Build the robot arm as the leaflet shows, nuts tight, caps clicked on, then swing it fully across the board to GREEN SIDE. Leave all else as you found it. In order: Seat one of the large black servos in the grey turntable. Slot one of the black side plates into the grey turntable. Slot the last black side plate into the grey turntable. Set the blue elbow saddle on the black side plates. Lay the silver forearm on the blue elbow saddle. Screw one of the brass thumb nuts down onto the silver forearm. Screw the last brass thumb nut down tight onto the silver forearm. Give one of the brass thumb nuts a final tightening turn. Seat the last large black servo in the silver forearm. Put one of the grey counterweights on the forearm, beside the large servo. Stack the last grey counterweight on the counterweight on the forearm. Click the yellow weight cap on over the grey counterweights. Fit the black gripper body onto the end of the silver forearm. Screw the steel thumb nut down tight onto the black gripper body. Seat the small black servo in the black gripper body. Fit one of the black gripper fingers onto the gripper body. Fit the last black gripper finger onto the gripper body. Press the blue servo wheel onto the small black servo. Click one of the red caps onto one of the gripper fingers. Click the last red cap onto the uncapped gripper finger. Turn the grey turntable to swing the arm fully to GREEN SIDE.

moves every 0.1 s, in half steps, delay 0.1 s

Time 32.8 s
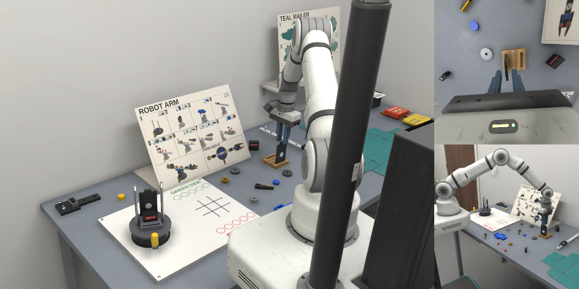C527 R568683616500600501436499577022e567567541

R501530498
R500516500
hold
hold
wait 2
R501498498498500499478
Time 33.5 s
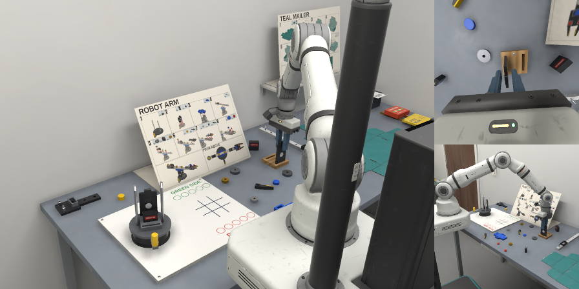C527 R569688616500600501436499577022e567571543

hold
R500500500
hold
hold
hold
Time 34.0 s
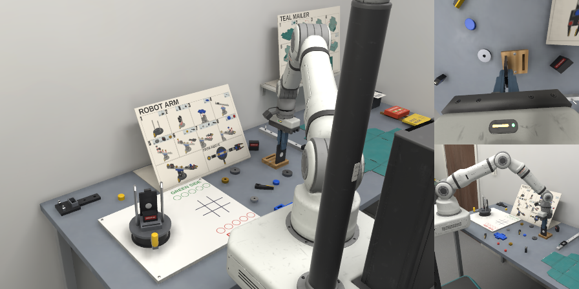C527 R569688616500600500436500577006e567571543

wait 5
R500498500
R500494500
R500480500
R498462499
R492436490500502500500
R480418479
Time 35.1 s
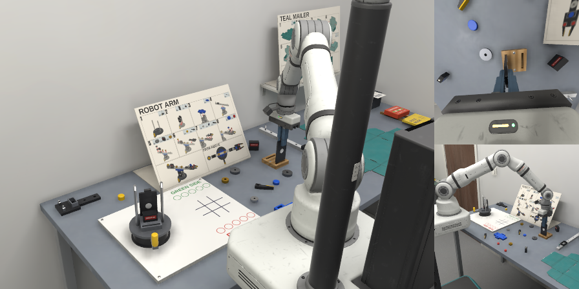C527 R568683616500600500436500577006e567569542

R460418455500504500500
R438432432500506500500
R426448418500506500500
R422456413500506500500
R422460413499506502500
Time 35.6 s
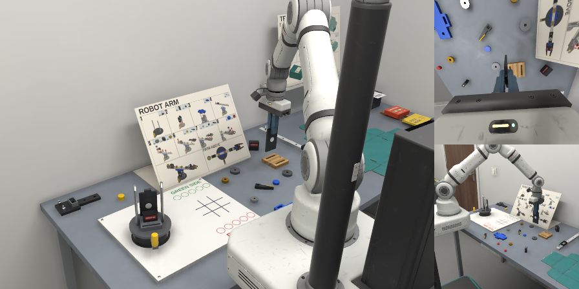C527 R554665600500600501440499580006e560549529

R422460413497508501500
R422460413497508501500
R422460413498508499500
R422460413500508500500
R421460415499508502500
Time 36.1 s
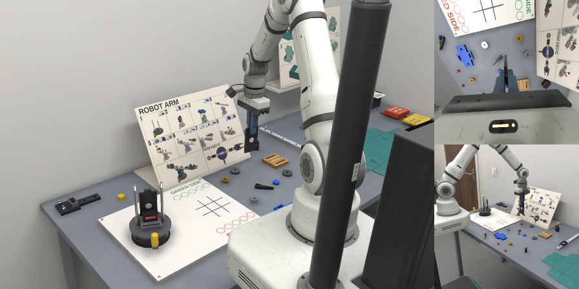C527 R533654578501600501446499584006e551534512

R421460415499508502500
R422460413497510501500
R422460413497510501500
R421460415498510499500
R421460415500508500500
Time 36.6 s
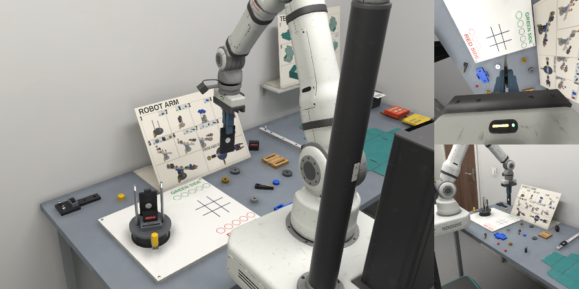C527 R512644555500600501453499588006e545525494

R419460414499508502500
R422460413499510502500
R421460415497510501500
R419460414497508501500
R419462414500508500500
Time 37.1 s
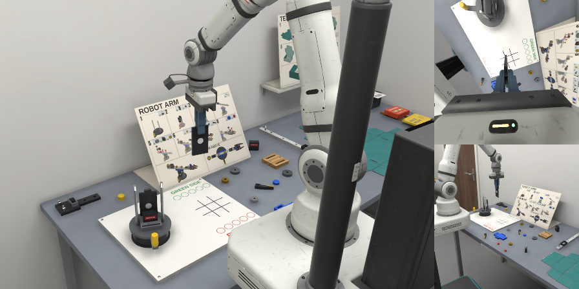C527 R491633532500600501460499592006e542520478

R419468414500510500500
R417478413499508502500
R417502413497508501500
R421528418499508502500
R434564432499508502500
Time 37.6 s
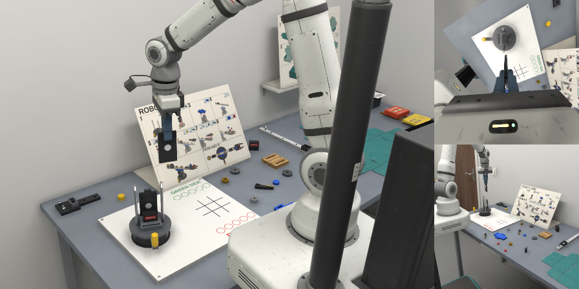C527 R469629509500600501468499595006e538519470

R452592448499506502500
R470612468498506499500
R483618482500506500500
R492612493500506500500
R498600499
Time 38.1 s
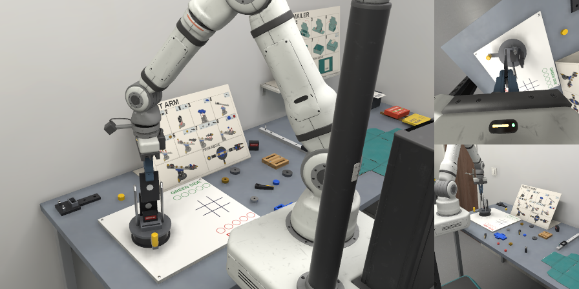C527 R460655499500600501473500596006e519527473

R500574500499502502500
R500550500
R500522500
hold
hold
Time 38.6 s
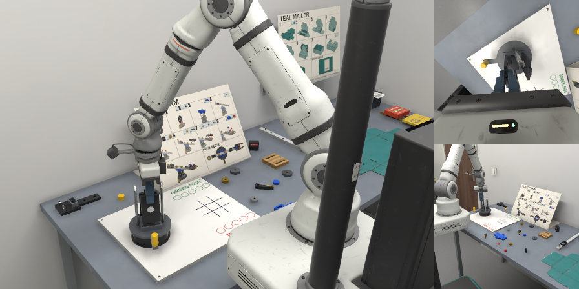C527 R459670499500600500474500597006e508535477

R502500501
hold
hold
hold
R501504498502500501500
R501510498
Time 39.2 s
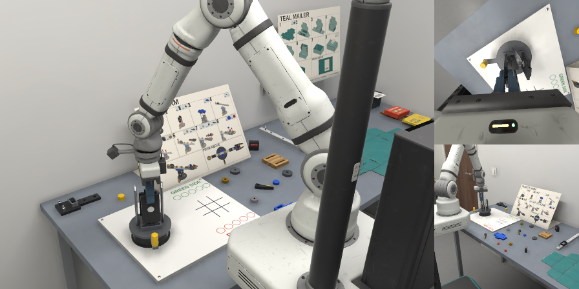C527 R460670499499600500474500597006e508535477

R501512498
R501512498
R501516498
R500520500
R500518500
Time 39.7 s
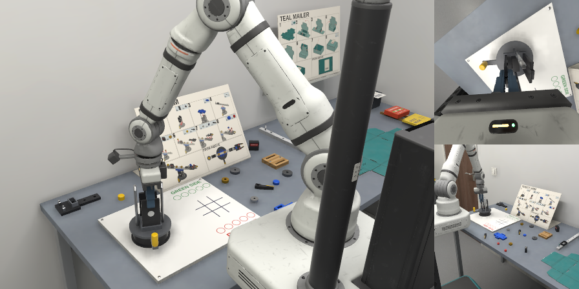C527 R460674499499600501474499597006e507537478

R500512500
hold
R500502500
hold
hold
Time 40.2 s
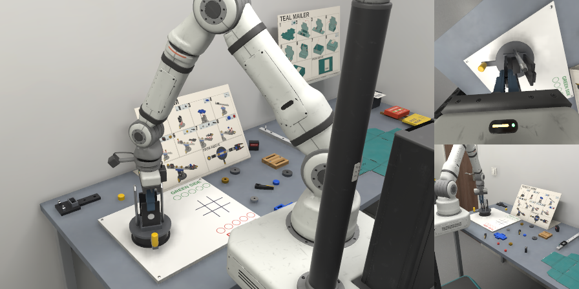C527 R460676499499600501474499597006e505538479

hold
R500502500500500500540
R500502500500500500540
R500502500500500500540
R500500500500500500540
R500498500500500500536
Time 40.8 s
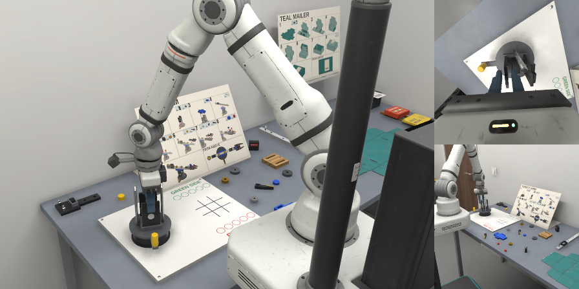C527 R459676499499600501474499597024e505538479

hold
hold
hold
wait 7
R503498499
R503486499
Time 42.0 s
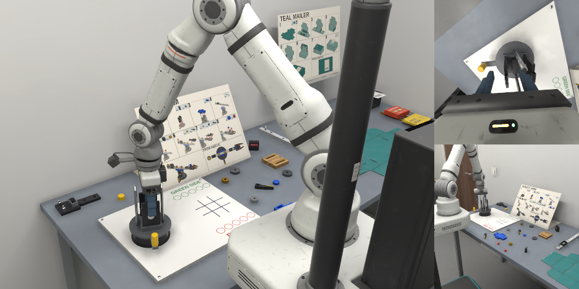C527 R459676499499600501474499597056e505538479

R500470500
R500444500
R500416500500498500500
R516402505500496500500
R538402514500492500500
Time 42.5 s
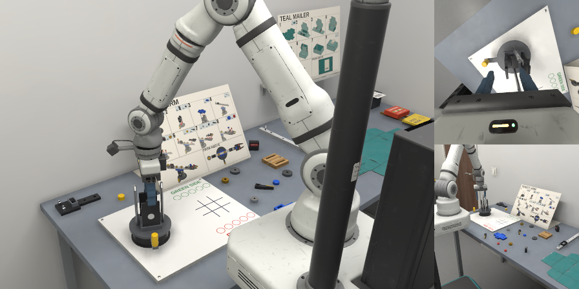C527 R460664499499600501474499597056e512532476

R566432526500490500500
R592478537500490500500
R605518542501490498500
R605538542501488498500
R605546540501488498500
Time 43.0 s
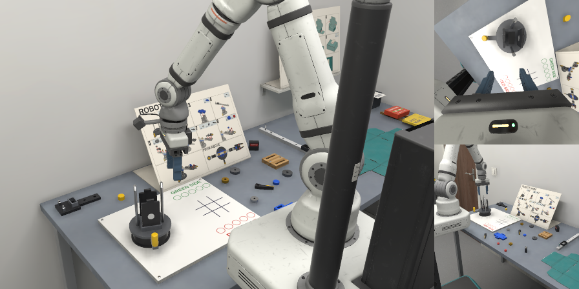C527 R479652506499600501466499594056e530522474

R606546541500486500500
R605546542500486500500
R605546542501486498500
R606548541501486498500
R606546541501486498500
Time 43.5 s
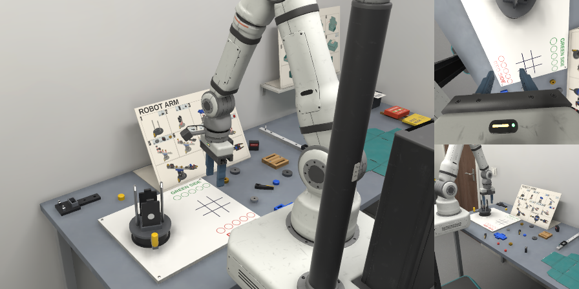C527 R506664517499600501455499589056e536523484

R605546542501486498500
R603546541501486498500
R605548542501488498500
R606548541501488498500
R606548541501488498500
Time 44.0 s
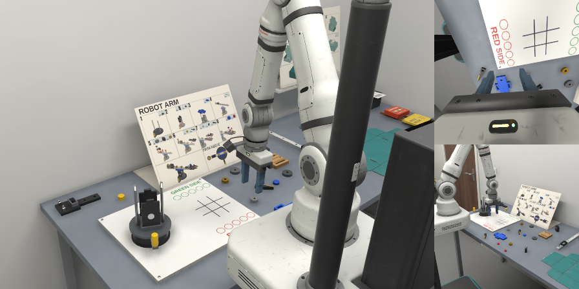C527 R534676528499600500444499583056e545529502

R605548542501490498500
R594554538501490498500
R571566529501492498500
R544566517
R520554510
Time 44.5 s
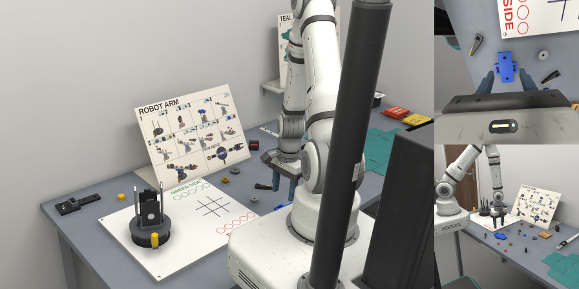C527 R559690537500600500437500577056e560540520

R507532504502498501500
R501512503
R499502502
hold
hold
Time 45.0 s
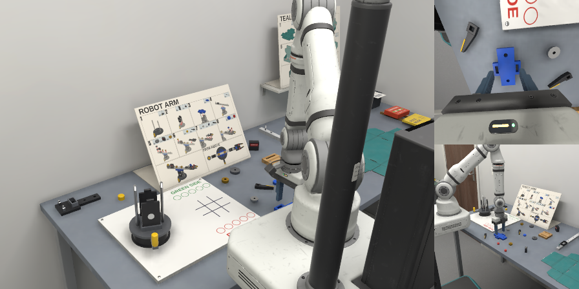C527 R562698538500600501436499576056e562547527

hold
R500508500500500500528
R500516500
R502520501500502500500
R501518503
R501518503
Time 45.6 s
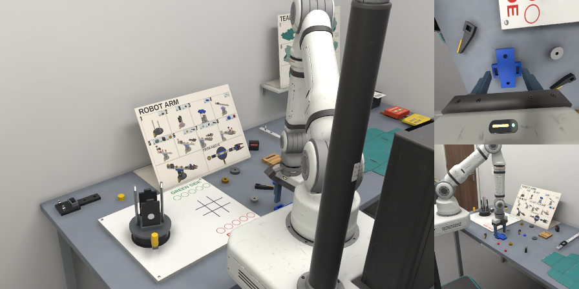C527 R562702538500600501436499577074e562550529

R500518500
R500520500
R500518500
R500510500
hold
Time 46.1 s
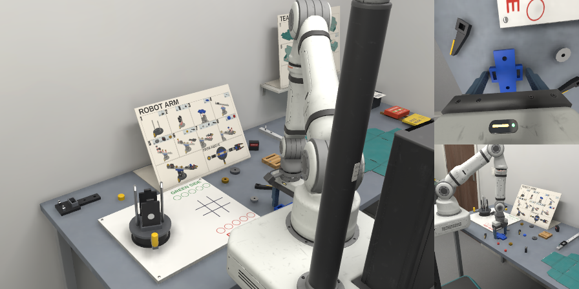C527 R562706538500600501436499577084e562554533

hold
R500500500500500500460
R500500500500500500460
R500500500500500500460
R500498500500500500460
R500500500500500500460
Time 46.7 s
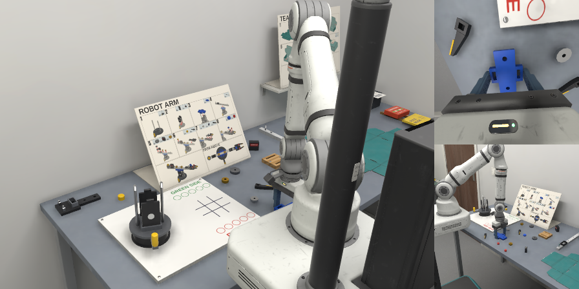C527 R562707538500600501436499577070e562555534

R500500500500500500490
R500500500500500500490
R500498500500500500490
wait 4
R501494498
R501482498
R498466499
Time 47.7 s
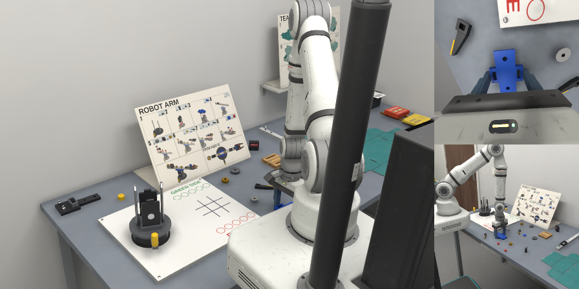C527 R562706538500600501436499577069e562554533

R492440498500502500500
R480416495500504500500
R457410486500508500500
R435416477500510500500
R414430472498510499500
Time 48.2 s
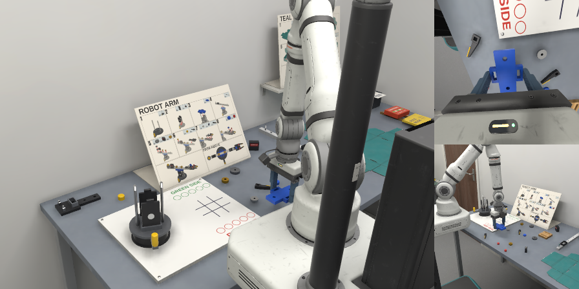C527 R556687536500600502440499580069e559539519

R402444469499510502500
R397452466499510502500
R395454465499512502500
R394454466499514502500
R394456466499514502500
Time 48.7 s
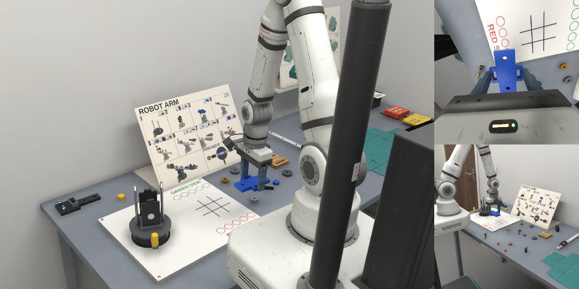C527 R529672528500600501448499585069e545527499

R394456466499514502500
R394456466499514502500
R394454466499512502500
R394454466499512502500
R392454465499514502500
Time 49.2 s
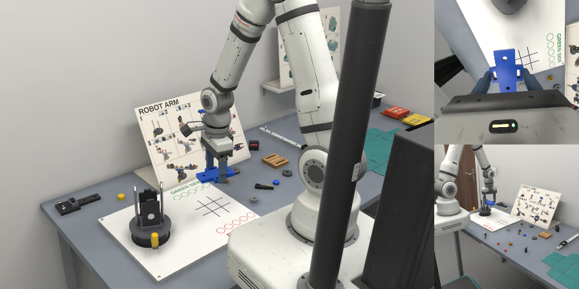C527 R501660519500600502459499591069e536523484

R392456465499514502500
R391456467499512502500
R391456467497510501500
R392462465497510501500
R396476468499510502500
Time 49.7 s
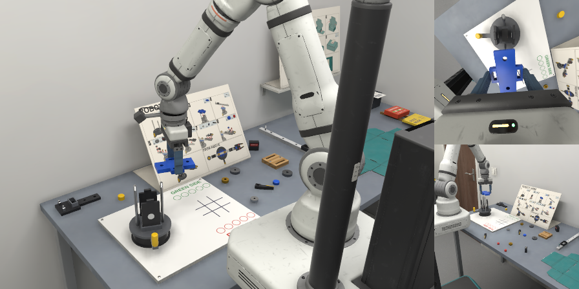C527 R473648510500600501469499595069e530523475

R419514475499508502500
R449550483
R476558493499502502500
R492544498
R500522500
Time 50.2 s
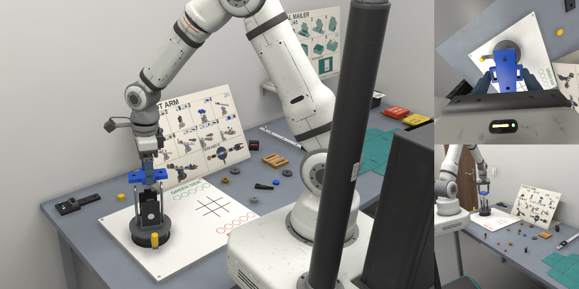C527 R458655505500600500474500597069e517529476

hold
hold
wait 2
R503504499503502499500
R503508499
R501510498
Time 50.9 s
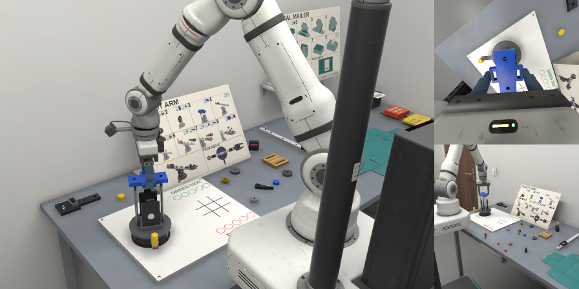C527 R458657505499600501475499597069e515530477

R500512500
R500518500
R500524500
R500526500
R502528501
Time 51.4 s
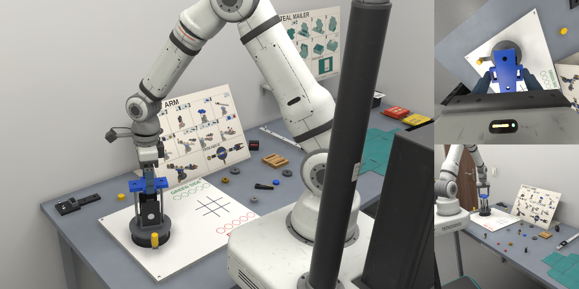C527 R458662505499600501475498597069e513532478

R500528500
R501528498
R501524498
R500518500
hold
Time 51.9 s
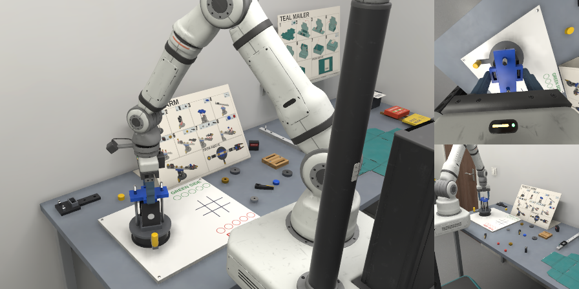C527 R458669505499600501475498597069e508536480

R502500501
hold
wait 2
R500500500501500498510
R500500500501500498508
hold
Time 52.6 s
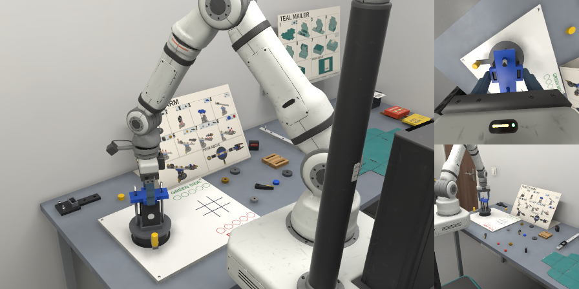C527 R458670505500600501475499597069e508536480

hold
hold
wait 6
R500496500
R500486500
R500472500
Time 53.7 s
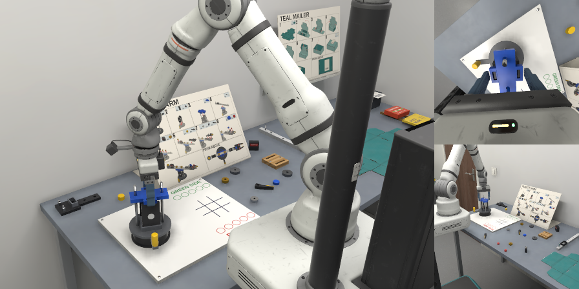C527 R458670505500600502475498597077e508536480

R508450507500502500500
R518428516499506502500
R539430535499510502500
R563454559500514500500
R578478575500518500500
